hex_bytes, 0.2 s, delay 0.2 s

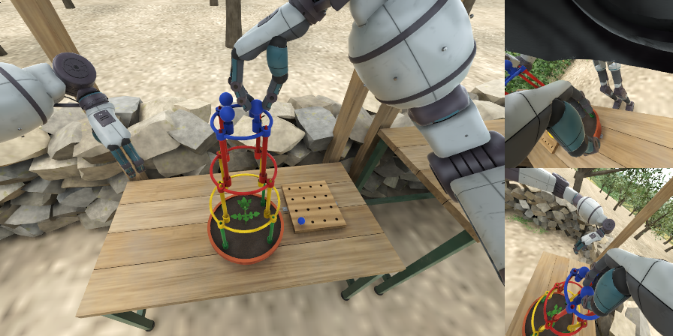R 12 213 407, 0 100 0, -97 0 25, 19, tips 20 40 153, 33 78 155, 8 79 154. L -368 426 429, 1 100 -2, -77 2 64, 56, tips 22 -19 153, 33 -96 154, 9 -96 154. Head 3 46. Camera 909, 0 72 70, 100 0 0

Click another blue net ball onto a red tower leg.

7FC7FB88C800800800F72800800800800800800800800800800800800800800800873800800800800800800800800800800800
